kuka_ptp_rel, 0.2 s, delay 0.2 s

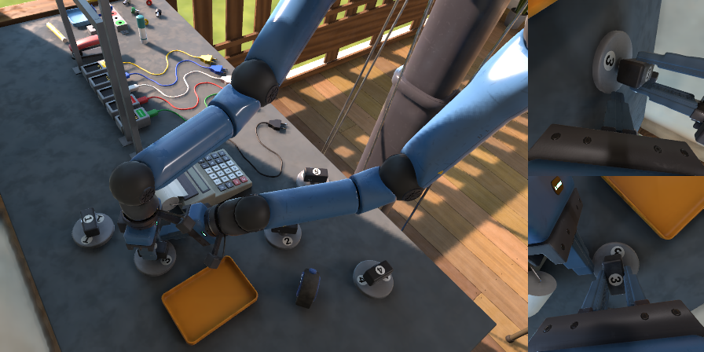R joints -11 43 48 0 -91 54, 657 -102 920, 0 0 -100, 68 74 0, 28. L joints -28 16 69 27 -31 -124, 608 -127 896, 60 -59 -53, 37 -38 85, 0. Torso joints 751. Base. Camera 782 315 1678, -46 -43 -78, -76 64 9

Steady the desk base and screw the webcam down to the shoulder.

R: PTP_REL {A1 0.00, A2 -0.34, A3 0.60, A4 0.05, A5 -0.21, A6 25.14}
R: GRIP(0.2)
L: GRIP(1.2)
